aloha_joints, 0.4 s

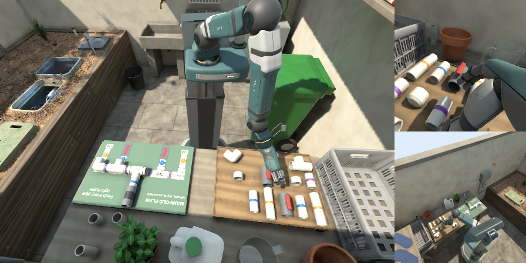R joints -26 54 115 -35 45, 552 280 1019, 7 51 -86, 99 -14 0, 75, tips 15 2 124, 24 92 126, 7 92 125. Torso joints 877. Base. Camera 877 -55 1732, -61 0 -79, 2 100 -2
[-0.456, 0.940, 1.999, -0.614, 0.783, 0.79, 0.015, 0.002, 0.124, 0.024, 0.092, 0.126, 0.007, 0.092, 0.125, 0.877, 0.000, 0.000, 0.000]

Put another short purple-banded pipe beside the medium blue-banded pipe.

[-0.470, 0.991, 1.960, -0.632, 0.801, 0.78, 0.015, 0.001, 0.124, 0.024, 0.092, 0.125, 0.007, 0.093, 0.125, 0.877, 0.000, 0.000, 0.000]
